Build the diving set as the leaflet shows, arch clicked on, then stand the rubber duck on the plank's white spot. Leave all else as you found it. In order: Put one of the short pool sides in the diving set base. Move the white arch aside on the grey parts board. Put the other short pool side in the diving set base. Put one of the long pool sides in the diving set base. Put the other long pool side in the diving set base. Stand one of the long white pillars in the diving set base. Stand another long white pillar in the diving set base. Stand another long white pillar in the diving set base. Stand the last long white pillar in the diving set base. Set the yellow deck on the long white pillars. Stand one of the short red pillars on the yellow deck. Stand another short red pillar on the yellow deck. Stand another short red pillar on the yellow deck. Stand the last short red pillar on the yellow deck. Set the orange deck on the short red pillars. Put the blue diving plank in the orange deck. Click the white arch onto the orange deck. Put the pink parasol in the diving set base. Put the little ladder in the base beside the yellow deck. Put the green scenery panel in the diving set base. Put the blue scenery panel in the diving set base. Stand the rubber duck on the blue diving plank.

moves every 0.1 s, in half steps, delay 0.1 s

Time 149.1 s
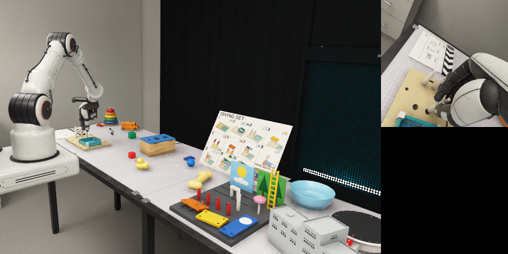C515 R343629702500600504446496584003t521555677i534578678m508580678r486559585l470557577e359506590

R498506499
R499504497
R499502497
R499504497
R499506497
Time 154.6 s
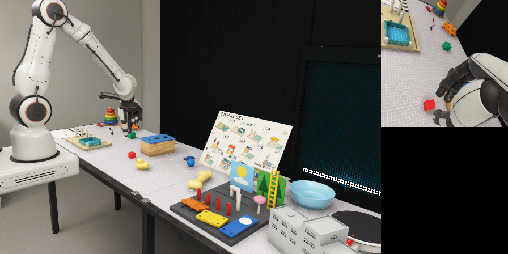C515 R421612623501600501497499600025t521543677i534590678m509590678r486557594l470555585e371478539

R579502419497516498500
R580502417498516499500
R578502421498516499500
R582504418496516500500
R582504418496516500500
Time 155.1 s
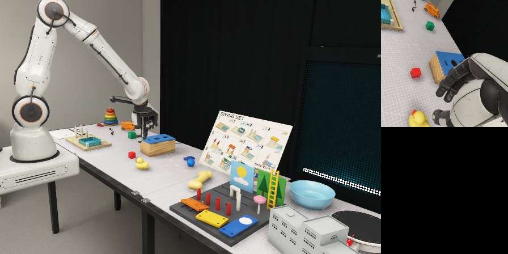C515 R443613602500600501512499599025t521543677i534590678m509590678r486557594l470555585e376479534

R579502419498516499500
R580502417498518499500
R578502421497518498500
R578502421497516498500
R579502419497516498500
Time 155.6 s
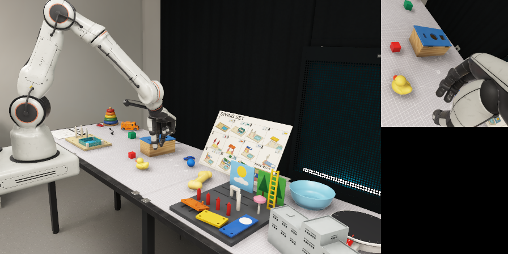C515 R464614580500600501528499596025t521543677i534590678m509590678r486557594l470555585e385481530

R578502421498516499500
R579502419498516499500
R578502421498516499500
R577502422498516499500
R577500422498516499500
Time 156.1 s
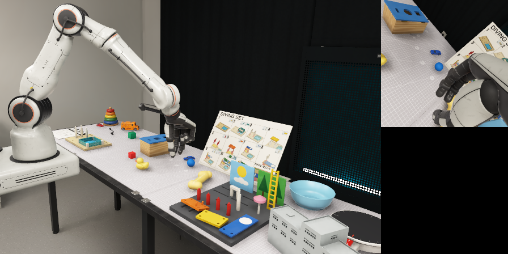C515 R486614558500600500542500591025t521543677i534590678m509590678r486557594l470555585e396486524

R578500421497516498500
R577502422497516498500
R578502421498516496500
R577500422499516497500
R574500423499516497500
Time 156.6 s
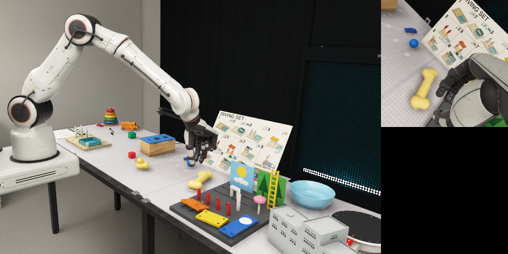C515 R508615536499600500555501584025t521543677i534590678m509590678r486557594l470555585e408495517

R578500421499516497500
R577500422498516499500
R577500422497516498500
R573500425498514496500
R572502427499514497500
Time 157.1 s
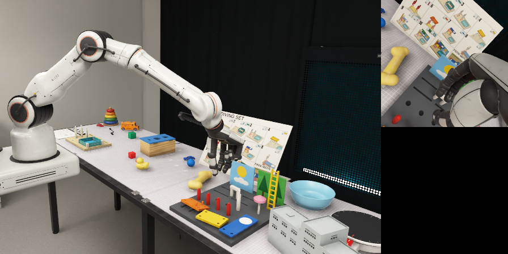C515 R529616515498600500566501575025t521543677i534590678m509590678r486557594l470555585e420508508

R564508436499512497500
R549518450498510496500
R527526474
R510528492
R499518502
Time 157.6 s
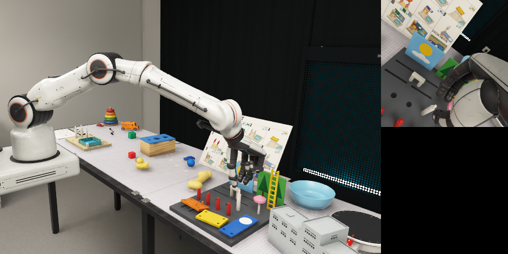C515 R544620499499600499573501568025t521543677i534590678m509590678r486557594l470555585e429524501

hold
hold
hold
hold
R496498502
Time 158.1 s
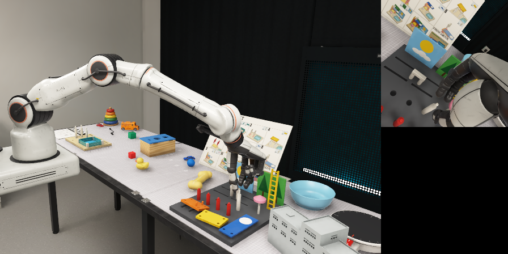C515 R544622499500600499573501568025t521543677i534590678m509590678r486557594l470555585e430525501

R495498504
hold
hold
hold
R498508499
R498516499
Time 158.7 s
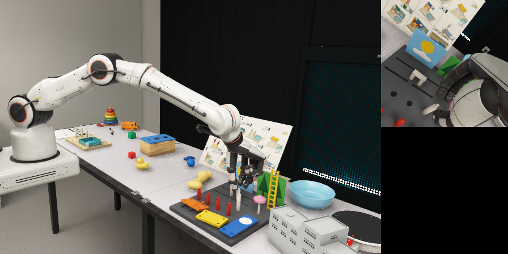C515 R544622500500600499573501568025t521543677i534590678m509590678r486557594l470555585e429524501

R497522501
R499522502
R499526502500502500500
R498526499
R498524499
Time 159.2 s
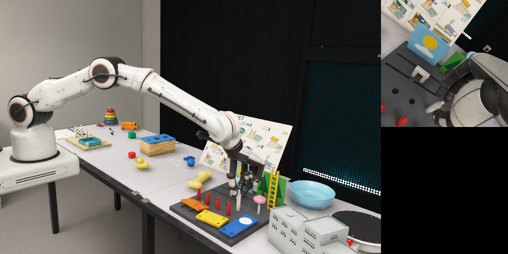C515 R544629500499600499574501568025t521543677i534590678m509590678r486557594l470555585e431527501

R497520501
R497512501
hold
hold
Rt500504499i500498500m500497500
Rt500507499i500495500m500495500
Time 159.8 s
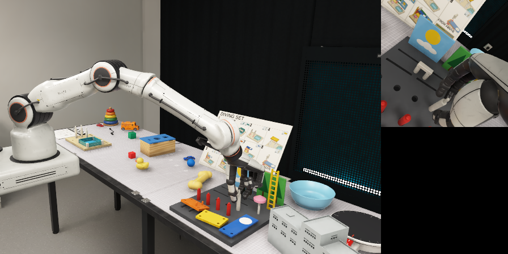C515 R544634500499600499574501567025t521543677i534590678m509590678r486557594l470555585e432529501

Rt500506500m500495500
Ri500495500m500495500
Rt500503500i500495500m500495500
Rt500505500i500495500m500495500
Rt500505500i500495500m500495500
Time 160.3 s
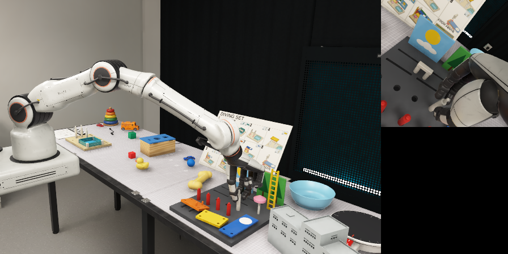C515 R544634500500600499574501567012t521550677i534583678m509582678r486557594l470555585e432529501

Rt500504500i500495500m500495500
Rt500501500i499499500m500499500
Rt501505498i499498499m499498499r500500498l500500499
Rt501507497m499498498r500500496l501500496
R497486501t501508498i499496499m500496499r500500496
